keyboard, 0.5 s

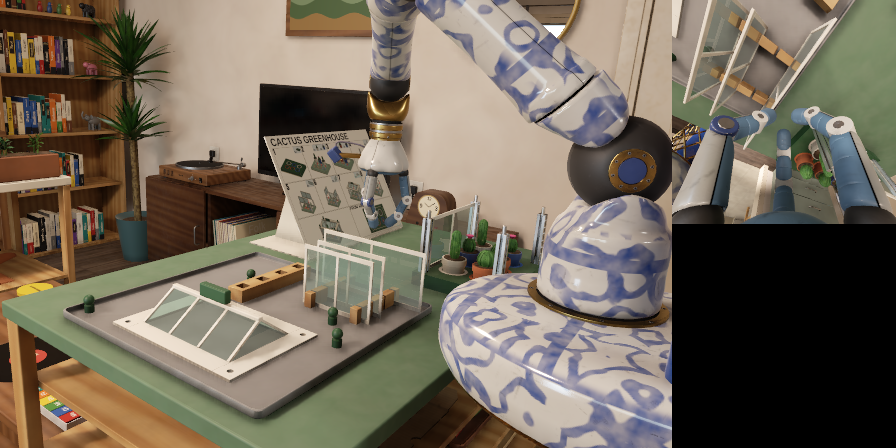R 95 254 1035, 0 100 0, 54 0 84, 21, tips 0 -19 147, 16 9 147, -16 9 147. Base. Camera 410, 1 25 97, 100 -6 0

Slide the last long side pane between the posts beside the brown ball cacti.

> a6 f7 s6 e3
